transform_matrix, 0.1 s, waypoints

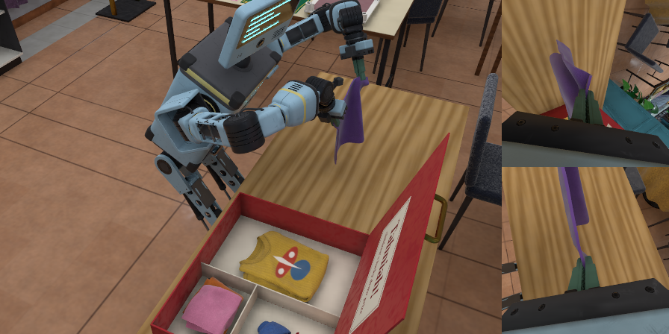R 484 -3 1082, 21 48 -85, 98 -8 20, 3. L 506 188 1161, 41 -34 -84, 84 -22 50, 3. Base. Camera 793 -1297 2056, -32 67 -67, 90 44 0
right matrix: -0.030 0.977 0.210 0.484 0.876 -0.075 0.476 -0.003 0.481 0.198 -0.854 1.082; gripper: 0.003
left matrix: 0.360 0.838 0.410 0.506 0.912 -0.224 -0.343 0.188 -0.196 0.498 -0.845 1.161; gripper: 0.003
base: 0.000 0.000 0.000

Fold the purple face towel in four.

right matrix: -0.014 0.968 0.252 0.480 0.942 -0.072 0.329 -0.019 0.337 0.242 -0.910 1.088; gripper: 0.002
left matrix: 0.274 0.884 0.378 0.493 0.935 -0.153 -0.320 0.189 -0.225 0.441 -0.869 1.142; gripper: 0.002
base: 0.000 0.000 -0.001
